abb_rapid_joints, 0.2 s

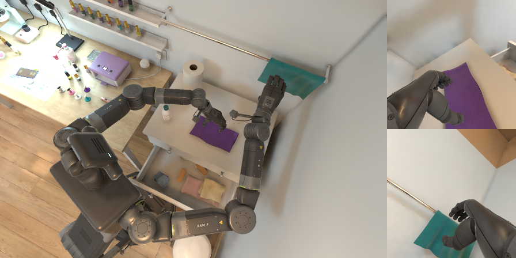R joints 100 43 -73 78 31 -18 53, 747 -202 722, 83 30 -48, 45 16 88, 48, tips 15 15 124, 21 79 125, 4 78 125, -12 79 121, -28 81 109. L joints 88 6 -79 59 90 -59 -14, 591 -93 386, -8 -4 -100, -45 90 0, 80, tips 15 1 124, 21 -94 125, 4 -94 125, -13 -95 122, -27 -93 108. Torso joints 217. Base. Camera 148 -302 1397, 33 25 -91, 69 -73 5
T_ROB_R: MoveAbsJ [99.6,43.5,-73.1,78.1,31.2,-17.8,53.4], vmax, fine, tool0;
T_ROB_R: g_MoveTo 48.1;
T_ROB_R: Set_thumb [14.9,15.3,124.4];
T_ROB_R: Set_index [20.9,78.6,125.2];
T_ROB_R: Set_middle [4.0,78.2,125.1];
T_ROB_R: Set_ring [-12.4,78.9,121.4];
T_ROB_R: Set_little [-27.6,80.9,109.1];
T_ROB_L: MoveAbsJ [87.9,6.3,-78.5,59.1,90.3,-59.4,-13.5], vmax, fine, tool0;
T_ROB_L: g_MoveTo 80.2;
T_ROB_L: Set_thumb [14.7,1.0,124.3];
T_ROB_L: Set_index [21.3,-94.1,125.2];
T_ROB_L: Set_middle [3.9,-94.2,125.0];
T_ROB_L: Set_ring [-12.9,-94.8,121.8];
T_ROB_L: Set_little [-27.4,-92.7,107.9];
Set_torso [216.9];
Set_base [0.0,0.0,0.0];

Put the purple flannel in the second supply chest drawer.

T_ROB_R: MoveAbsJ [96.0,37.2,-65.2,71.8,22.0,-15.9,54.8], vmax, fine, tool0;
T_ROB_R: g_MoveTo 48.5;
T_ROB_R: Set_thumb [14.8,15.4,124.4];
T_ROB_R: Set_index [21.0,78.3,125.0];
T_ROB_R: Set_middle [4.0,78.9,125.0];
T_ROB_R: Set_ring [-12.5,78.8,121.4];
T_ROB_R: Set_little [-27.5,80.8,109.1];
T_ROB_L: MoveAbsJ [86.4,2.0,-76.4,50.5,94.2,-62.2,-27.0], vmax, fine, tool0;
T_ROB_L: g_MoveTo 79.9;
T_ROB_L: Set_thumb [14.8,1.2,124.4];
T_ROB_L: Set_index [21.3,-93.8,125.2];
T_ROB_L: Set_middle [3.9,-94.4,125.0];
T_ROB_L: Set_ring [-12.9,-95.0,121.8];
T_ROB_L: Set_little [-28.0,-95.5,106.7];
Set_base [0.1,0.0,0.0];
